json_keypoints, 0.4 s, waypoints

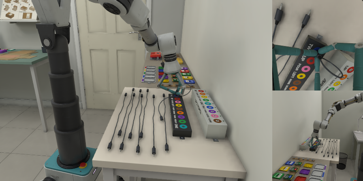R 585 112 17, 22 4 -97, 96 15 22, 7, tips 0 -7 162, 10 3 166, -11 5 165. Base. Camera 611 -817 426, -24 90 -38, 97 25 0
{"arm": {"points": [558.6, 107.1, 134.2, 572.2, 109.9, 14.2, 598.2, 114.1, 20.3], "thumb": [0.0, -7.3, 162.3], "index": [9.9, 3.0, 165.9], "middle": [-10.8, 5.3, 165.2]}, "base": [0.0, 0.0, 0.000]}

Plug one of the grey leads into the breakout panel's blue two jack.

{"arm": {"points": [562.6, 108.3, 145.4, 571.0, 109.7, 24.7, 600.9, 114.5, 30.8], "thumb": [0.0, -9.3, 162.3], "index": [11.9, 4.0, 165.9], "middle": [-11.8, 6.3, 165.2]}, "base": [0.1, 0.0, 0.000]}
